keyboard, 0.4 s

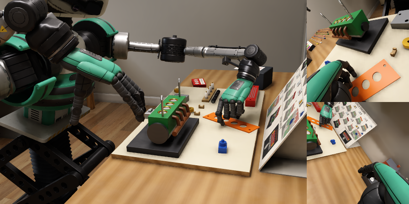R -100 229 583, 1 100 0, 99 -1 16, 96, tips 15 -12 123, 21 106 124, 4 106 125, -13 107 122, -28 104 102. L 223 435 1005, 1 100 0, 77 -1 64, 40, tips 15 -9 116, 15 -84 117, 6 -44 74, -10 -40 66, -21 -39 60. Base. Camera 1256, -2 34 94, 100 6 0

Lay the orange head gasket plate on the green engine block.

L> d1 f6 x12 thumb 1 -4 -5 index 1 5 -3
